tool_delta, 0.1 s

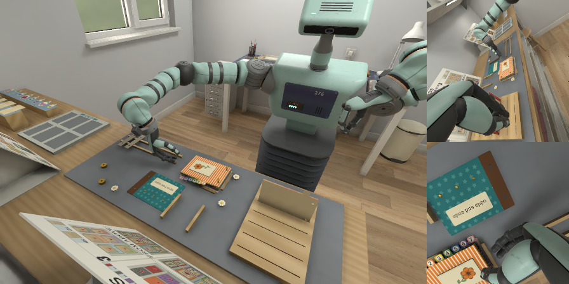R -125 450 542, 88 45 -17, -42 89 19, 27, tips 13 19 104, 18 58 105, 4 59 105. L 366 293 478, 0 100 0, 100 0 6, 0, tips 12 -34 104, 18 -42 105, 4 -41 105. Base. Camera 1345, 1 58 81, 100 -2 0

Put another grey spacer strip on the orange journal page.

R486506476483504503501t500500500i500500500m500500500 L500500500500500500500t501496499i500503499m500501500 B500500500
